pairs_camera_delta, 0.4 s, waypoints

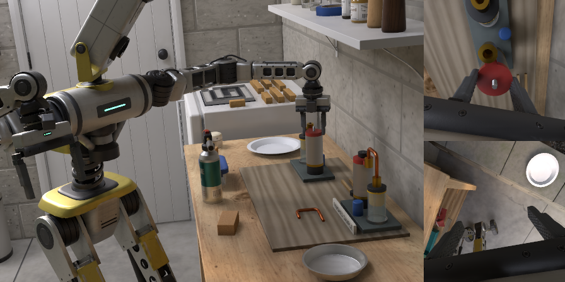R -323 89 1243, 23 96 13, -71 26 -65, 110. L 346 -34 2033, 8 95 30, 95 2 -31, 53. Base. Camera 772, -8 -95 -29

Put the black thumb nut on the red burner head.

R: position x=+0 y=+0 z=+0 | L: position x=+0 y=-1 z=+0 rotation rx=+0.0 ry=+0.0 rz=-0.1 grip=+18 | base forward=+0 left=+0 turn_left=+0.0
